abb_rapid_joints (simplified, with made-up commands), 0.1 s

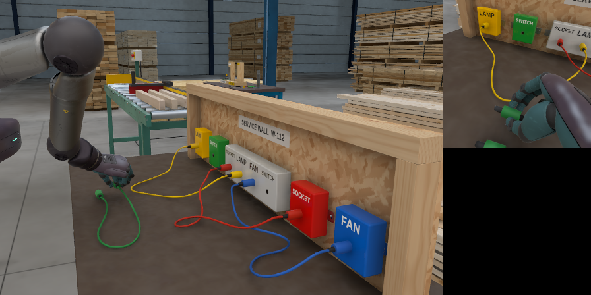R joints 22 79 43 133 -10 -50 -24, 350 269 45, -6 53 -85, 93 34 14, 13, tips 16 31 124, 24 59 125, 6 59 125, -10 41 62, -21 39 56. Torso joints 765. Base. Camera 602 -849 412, 5 97 -23, 100 -5 0
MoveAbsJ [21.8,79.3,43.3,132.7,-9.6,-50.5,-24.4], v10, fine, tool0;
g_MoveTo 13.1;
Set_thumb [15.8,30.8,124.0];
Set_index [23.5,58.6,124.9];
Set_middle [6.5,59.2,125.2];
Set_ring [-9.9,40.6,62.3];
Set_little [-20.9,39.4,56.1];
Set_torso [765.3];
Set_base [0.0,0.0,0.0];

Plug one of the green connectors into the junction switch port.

MoveAbsJ [24.7,72.1,48.5,136.4,1.6,-53.5,-21.9], v300, fine, tool0;
g_MoveTo 0.0;
Set_thumb [16.8,47.9,119.0];
Set_index [21.7,50.9,122.1];
Set_middle [6.2,50.3,121.1];
Set_ring [-10.0,40.6,60.0];
Set_little [-20.9,39.4,54.0];
Set_torso [766.9];
Set_base [0.1,0.1,0.0];
